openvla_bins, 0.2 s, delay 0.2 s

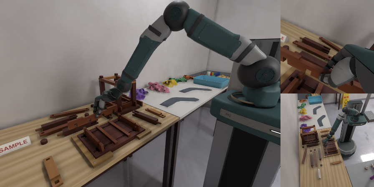R -239 112 734, -35 93 9, -70 -32 64, 0, tips 16 36 124, 16 58 125, 7 45 62. Base. Camera 1267, 0 -94 -33

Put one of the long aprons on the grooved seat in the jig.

142 130 139 130 131 126 0 128 128 128 128 128 128 128 128 128 128 128 128
